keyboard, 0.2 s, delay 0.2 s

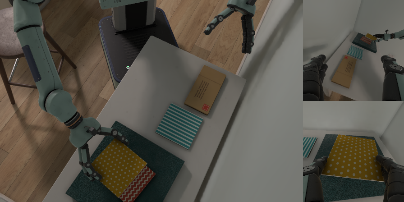R -89 1043 239, 61 61 -51, -60 -7 -79, 141, tips 0 -82 178, 15 74 180, -15 87 178. L 353 909 676, -34 46 -82, -92 -34 18, 152, tips 0 92 177, 15 -91 178, -15 -91 178. Camera 1150, 5 91 41, 100 -6 0

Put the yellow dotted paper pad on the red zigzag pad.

R> d14 f10 s9 i1 j2 x15 index 0 -2 0 middle 0 -2 1
